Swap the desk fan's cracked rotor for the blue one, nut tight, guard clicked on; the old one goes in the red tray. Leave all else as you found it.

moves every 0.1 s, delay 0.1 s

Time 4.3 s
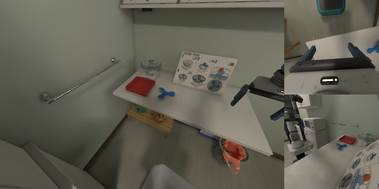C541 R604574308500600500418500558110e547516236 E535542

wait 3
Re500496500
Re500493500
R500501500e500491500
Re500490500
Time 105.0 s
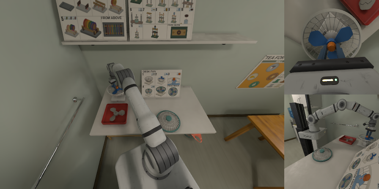C545 R432664438500600500415500447029e473579360 E476546

R500500499500551500500
R500500499500552500500
R500500499500552500500
R500500499500552500500
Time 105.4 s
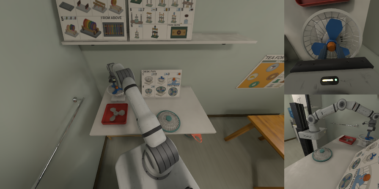C545 R432664438500600500402500519029e473579360 E476546

R499500499500552500500
R499500499500552500500
R499500499500551500500
R499500500500551500500
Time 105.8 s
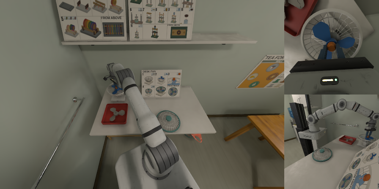C545 R432664438500600500442500581029e473579360 E476546

R499500500500552500500
R499500500500552500500
R499500500500551500500
R499500500500544500500
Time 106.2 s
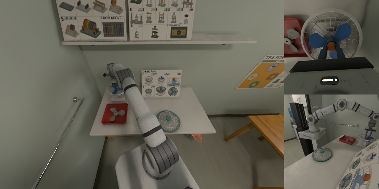C545 R432664438500600500504500600029e473579360 E476546

R499500500500535500500
R499500500500521500500
hold
hold
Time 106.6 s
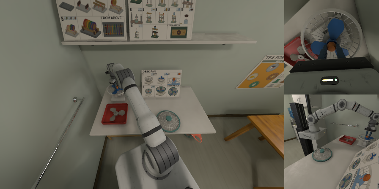C545 R432664438500600500544500590029e473579360 E476546

hold
R499499500501514500500
R499499500501525501500
R500499500500519501500
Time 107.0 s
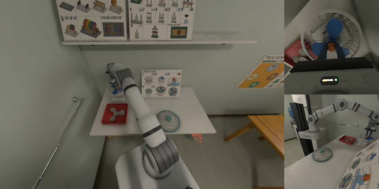C545 R432664438500600500558500581030e473579359 E476546

R501499500500508500500
hold
R500499500
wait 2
R500499500500508500500
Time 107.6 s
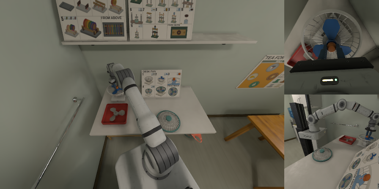C545 R432664438500600500564500577029e473579360 E476546

R500499500500515500500
R500499500500512500500
hold
hold
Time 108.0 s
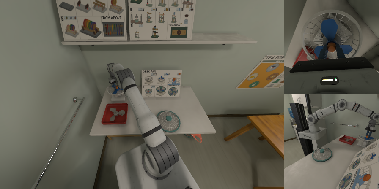C545 R432664438500600500573500568029e473579360 E476546

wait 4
R501499499
hold
hold
R501499499500501500518
hold
hold
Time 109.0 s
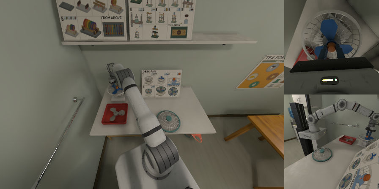C545 R432664438500600500573500568030e473579360 E476546

hold
hold
hold
R501486499500500500522
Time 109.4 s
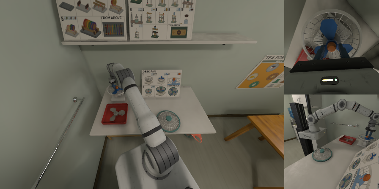C545 R432664438500600500574500568046e473579360 E476546

R506475496500499500500
R520476487500496500500
R535488477500492500500
R544496473500489500500
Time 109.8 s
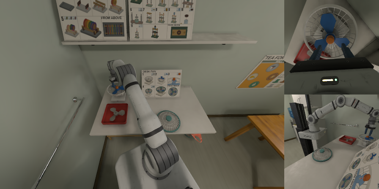C545 R440656433500600500570500572068e479565355 E476546

R546499470500487500500
R547502470500486500500
R547503470499486500500
R547504471499486499500
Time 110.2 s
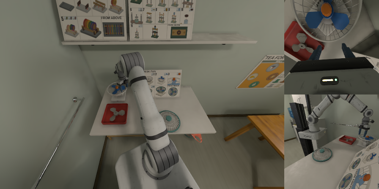C545 R460657421499600500554500584068e489549348 E476546

R546505471500485499500
R546505470500484500500
R547505470499484500500
R547505471499484499500
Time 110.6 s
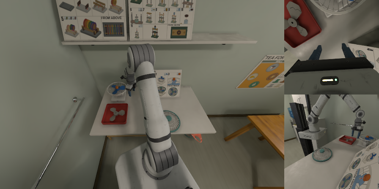C545 R479659408499600500534500594068e499540341 E476546

R546506471500483499500
R546505470500483500500
R547505470499483500500
R547505471499483499500
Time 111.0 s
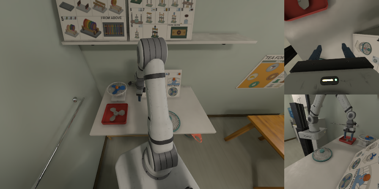C545 R499662395499600500509500600068e508534335 E476546

R546506471500483499500
R546505471500483500500
R547505470500484500500
R547505471499484499500
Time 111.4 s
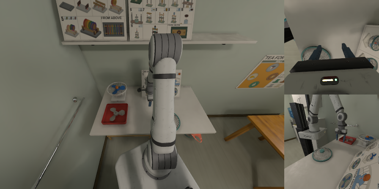C545 R519664383499600501485499599068e518530330 E476546

R546506471499484499500
R546506471500485499500
R546507470500486500500
R546508471499486500500
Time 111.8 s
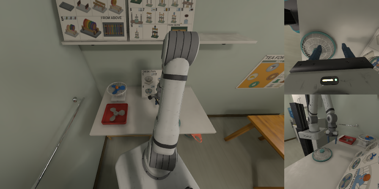C545 R538667370499600501463499593068e528528326 E476546

R545509472499487499500
R539509476500488499500
R530510481500489499500
R519510488500492499500
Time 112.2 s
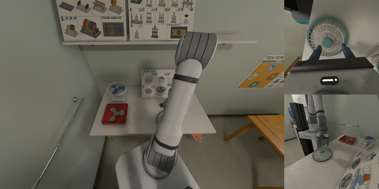C545 R554671360499600501447499585068e538529324 E476546

R510509494
R504506498
R501502500499499500500
R500500501
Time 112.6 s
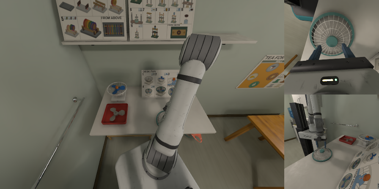C545 R557674358500600500444500583068e541530325 E476546

R500500500500500500500
hold
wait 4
R500500501
hold
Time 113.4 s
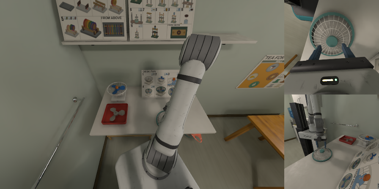C545 R557674358500600500444500583068e541530325 E476546

hold
hold
R499512500
R499523501
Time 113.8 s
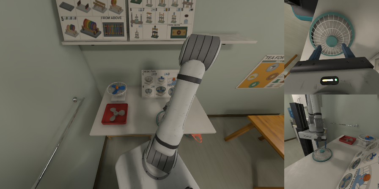C545 R557675359500600500444500583068e541531327 E476546

R500527502
R500522501
R500515499
R500509499
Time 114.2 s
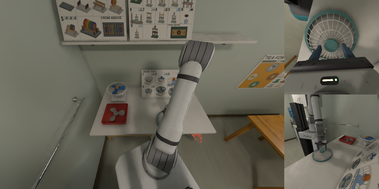C545 R557685359500600500444500583068e545538335 E476546

R500504500
hold
hold
R500500500500500500460
R500500500500500500460
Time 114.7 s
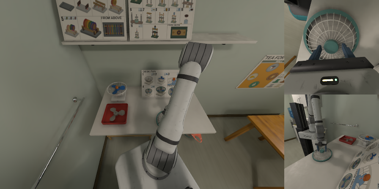C545 R557686359500600500444500583068e545538336 E476546

R500500500500500500460
R500500500500500500460
R500500500500500500460
R500500500500500500490
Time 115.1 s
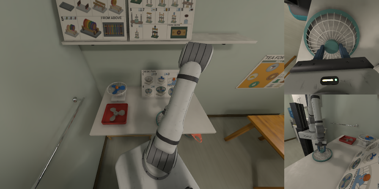C545 R557686359500600500444500583048e545539336 E476546

R500500500500500500490
R500500500500500500490
hold
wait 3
R495486503
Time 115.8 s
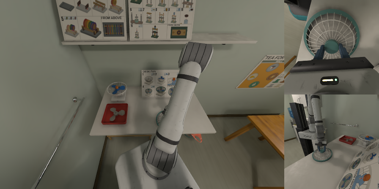C545 R557686359500600500444500583048e545539336 E476546

R488473507
R475469515
R464473523
R458477528
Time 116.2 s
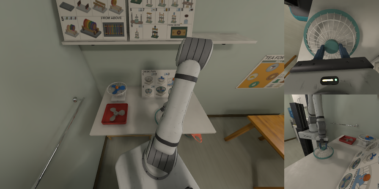C545 R549676364500600500444500583048e535531330 E476546

R456479529
R455482528
R454484529
R454485529
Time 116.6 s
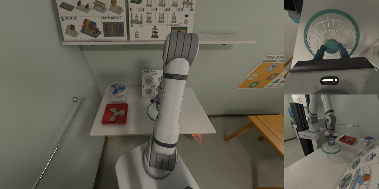C545 R531668375500600500444500583048e523529329 E476546

R454485529
R454485530
R454486530
R454486529
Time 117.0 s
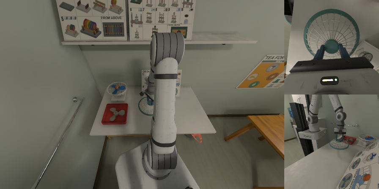C545 R511661388500600500444500583048e513530331 E476546

R454486529
R454485529
R454485529
R454486529
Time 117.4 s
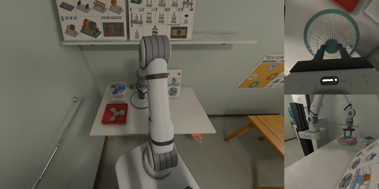C545 R492655400500600500444500583048e504534335 E476546

R454486529
R454486529
R454485529501500500500
R455485529
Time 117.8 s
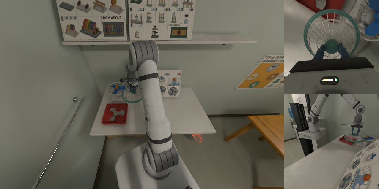C545 R472649413500600500444500583048e495540340 E476546

R455486529
R454487529
R453489529
R454491529
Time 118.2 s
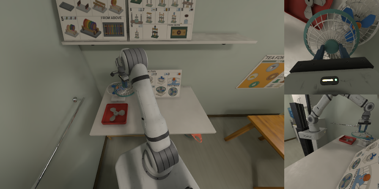C545 R453643425500600500444500583048e485551348 E476546

R455494528
R461501525
R469507520
R482510511
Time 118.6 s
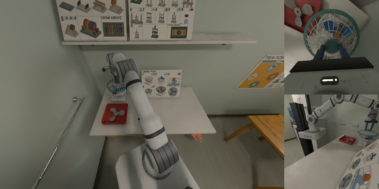C545 R436642436500600500444501583048e476569356 E476546

R493510505
R499506501
hold
hold
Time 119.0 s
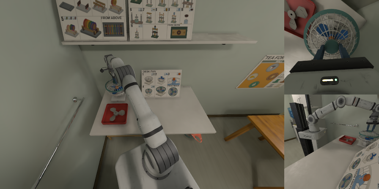C545 R432646438500600500444500583048e475572357 E476546

hold
hold
hold
R501510499
R501520499
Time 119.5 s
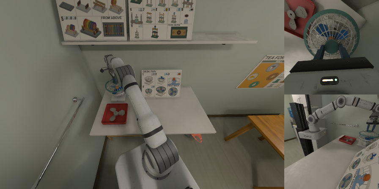C545 R432647438500600500444500583048e475572357 E476546

R501523499
R500518500
R500513499
R500510499
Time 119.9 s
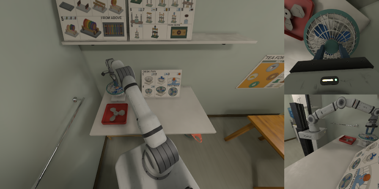C545 R432655438500600500444500583048e474575358 E476546

R500508500
R500509500
R500513500
R500516500
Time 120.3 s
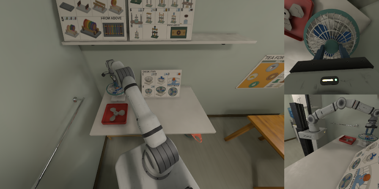C545 R432656439500600500444500583048e474576359 E476546

R500517500
hold
hold
R500510500
R500504500
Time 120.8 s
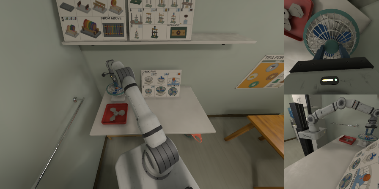C545 R432656439500600501444499583048e474576359 E476546

R500500500
R500497500
hold
hold
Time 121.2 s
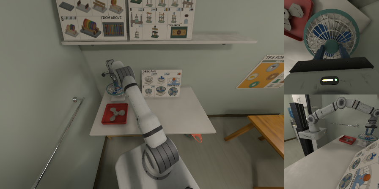C545 R432656438500600501444499583048e474575358 E476546

R500498500
R500499500499500500520
R500500500
hold
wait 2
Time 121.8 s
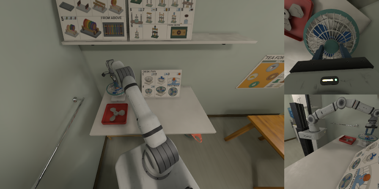C545 R432656439500600500444500583063e474575359 E476546

hold
R501497499500500500540
R501484498500500500540
R503468495500500500534
